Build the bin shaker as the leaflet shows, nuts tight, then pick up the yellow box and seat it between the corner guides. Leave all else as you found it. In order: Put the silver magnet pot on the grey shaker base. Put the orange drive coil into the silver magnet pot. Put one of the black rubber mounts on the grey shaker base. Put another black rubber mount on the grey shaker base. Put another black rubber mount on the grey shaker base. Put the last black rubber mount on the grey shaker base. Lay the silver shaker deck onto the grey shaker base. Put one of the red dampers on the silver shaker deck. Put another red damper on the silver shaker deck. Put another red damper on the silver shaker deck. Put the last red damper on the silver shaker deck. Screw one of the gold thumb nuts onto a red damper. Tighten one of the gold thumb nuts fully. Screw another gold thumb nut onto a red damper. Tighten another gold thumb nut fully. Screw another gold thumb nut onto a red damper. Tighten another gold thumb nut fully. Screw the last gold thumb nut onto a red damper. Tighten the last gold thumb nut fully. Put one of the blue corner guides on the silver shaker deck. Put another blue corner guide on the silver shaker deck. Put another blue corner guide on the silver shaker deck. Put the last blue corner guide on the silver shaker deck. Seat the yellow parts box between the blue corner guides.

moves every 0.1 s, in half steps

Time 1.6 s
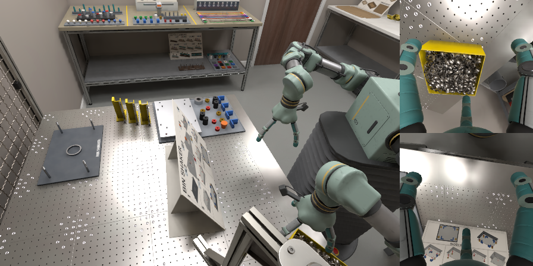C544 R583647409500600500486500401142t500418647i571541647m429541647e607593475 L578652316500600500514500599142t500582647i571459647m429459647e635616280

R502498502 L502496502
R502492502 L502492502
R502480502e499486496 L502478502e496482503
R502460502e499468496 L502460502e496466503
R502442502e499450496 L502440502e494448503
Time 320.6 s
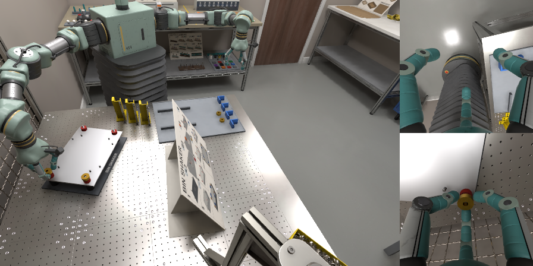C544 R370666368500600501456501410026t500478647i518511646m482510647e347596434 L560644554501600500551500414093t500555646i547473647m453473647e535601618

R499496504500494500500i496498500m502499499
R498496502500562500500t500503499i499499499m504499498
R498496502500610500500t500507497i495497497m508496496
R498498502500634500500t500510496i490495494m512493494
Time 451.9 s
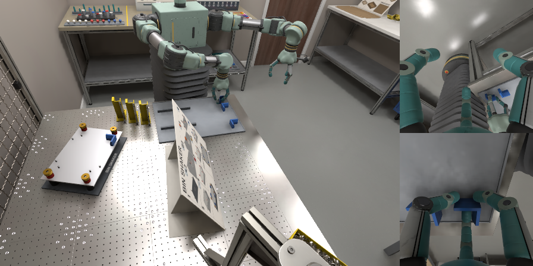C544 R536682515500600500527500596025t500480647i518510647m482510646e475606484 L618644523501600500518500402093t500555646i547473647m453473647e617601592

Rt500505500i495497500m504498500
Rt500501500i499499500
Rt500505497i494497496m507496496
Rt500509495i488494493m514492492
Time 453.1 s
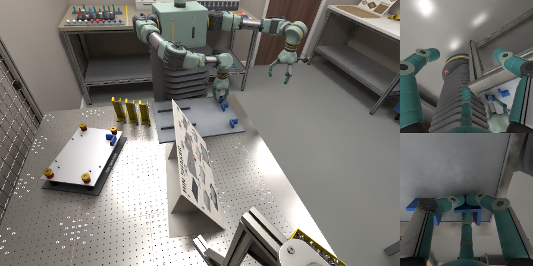C544 R536682515500600500527500596009t500488644i509502643m486509646e475606484 L618644523501600500518500402093t500555646i547473647m453473647e617601592

R494486499i491505497m515487490
R487464494
R468438484500502500500i491506497
R445418470
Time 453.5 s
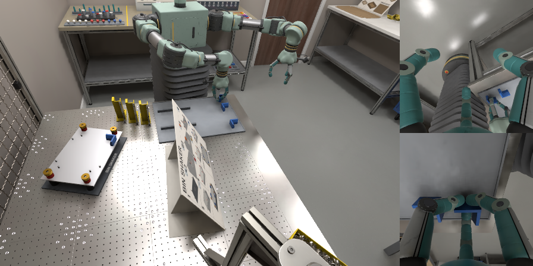C544 R534678514500600500527500596009t500488644i509503643m485508646e474603482 L618644523501600500518500402093t500555646i547473647m453473647e617601592

R420410454500506500500t500507497i491497495m517491491
R403414443500506500500
R392424437500508500500
R387432434500506500500
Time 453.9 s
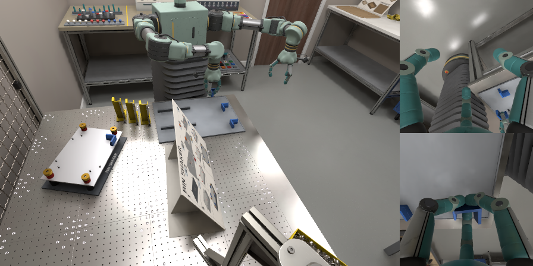C544 R522666507500600500530500595008t500489644i509501642m486509646e458593475 L618644523501600500518500402093t500555646i547473647m453473647e617601592

R385438433500506500500t500505497i491501496m515488490
R383444433500506502500
R383448431500508502500
R381454431500508502500e365462496
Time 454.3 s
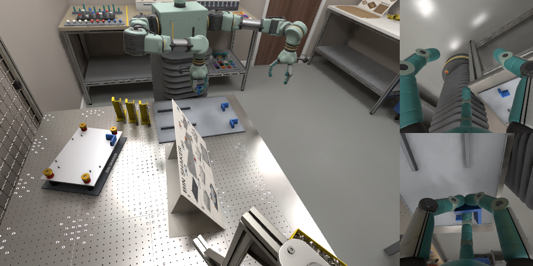C544 R503656496500600500533500594008t500489644i508500642m486509646e435586471 L618644523501600500518500402093t500555646i547473647m453473647e617601592

R380456429500508500500
R380460429500508500500
R378462428500508500500i491503496m515487490
R378464428500508502500
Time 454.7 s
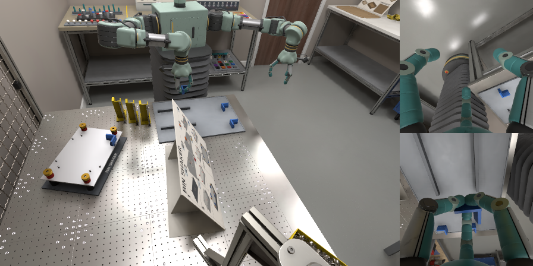C544 R484649484501600500538500593008t500489644i508500642m486509646e411581473 L618644523501600500518500402093t500555646i547473647m453473647e617601592

R376468428500508502500
R378470428
R376472428498508500500
R376474428498508500500
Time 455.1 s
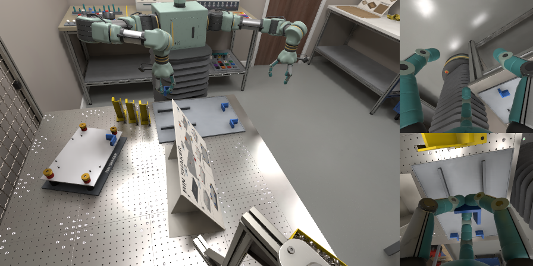C544 R461644471500600501542499591008t500489644i508501642m486509646e391580480 L618644523501600500518500402093t500555646i547473647m453473647e617601592

R376476426498508500500t500506497i490504497m515487490
R376480426500508500500
R376482426500508500500e429502544
R376486426500508502500
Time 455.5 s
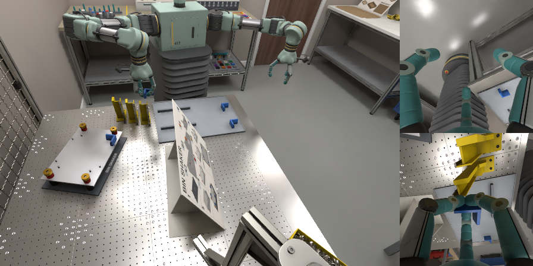C544 R443641460501600500546499589008t500489644i508501642m486508646e375581488 L618644523501600500518500402093t500555646i547473647m453473647e617601592

R378488426498506502500
R376492428498506502500
R376494428498508500500
R376498426500508500500
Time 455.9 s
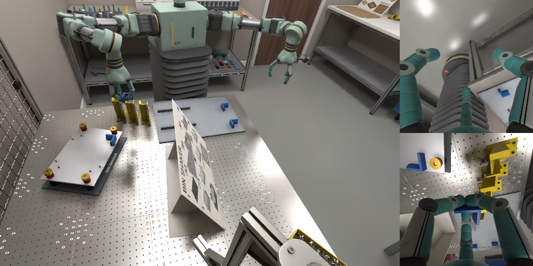C544 R419639447500600500550500587008t500489644i508501642m485508646e367582494 L618644523501600500518500402093t500555646i547473647m453473647e617601592

R378504426500508500500i491505497m515487490
R378508426498508502500
R378516428498508502500
R378522430498508502500
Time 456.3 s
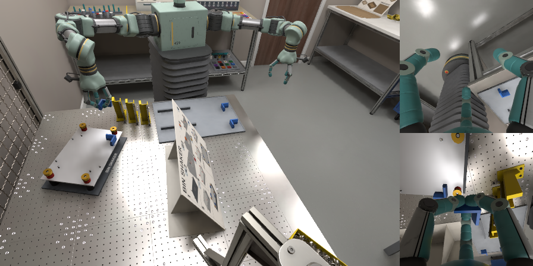C544 R399641434501600500554499584008t500489643i508501642m485508646e364584496 L618644523501600500518500402093t500555646i547473647m453473647e617601592

R381534431498508500500i492499495m517491490
R385546433498506500500
R396564439498506500500
R410582446498506502500
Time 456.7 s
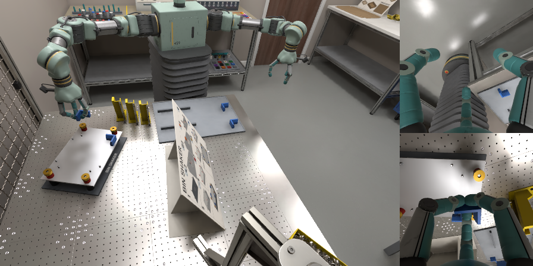C544 R379648423501600501557499582008t500489643i508500642m486509646e367588493 L618644523501600500518500402093t500555646i547473647m453473647e617601592

R434588462
R459580477i491500496m515488491
R482558491
R496530499
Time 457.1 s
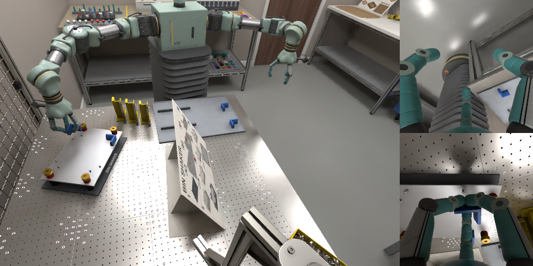C544 R370662418500600501559499581007t500489643i508500642m486509646e372595488 L618644523501600500518500402093t500555646i547473647m453473647e617601592

R500510502
hold
Ri491501496
hold
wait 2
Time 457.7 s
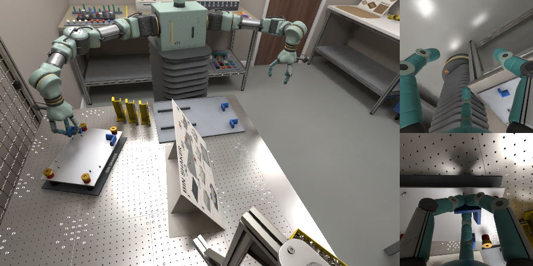C544 R370664418500600500559500581007t500489643i508500642m486509646e372595488 L618644523501600500518500402093t500555646i547473647m453473647e617601592

R503496504
Ri491502497m515487491
hold
hold
R501498506501504496500
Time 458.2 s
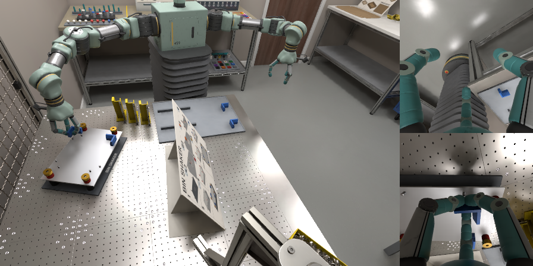C544 R370664418500600500559500581007t500489643i508500642m485508647e372595488 L618644523501600500518500402093t500555646i547473647m453473647e617601592

R499498506500506492500
R496502509502510487500
R494504509501510484500
R494508509501510484500
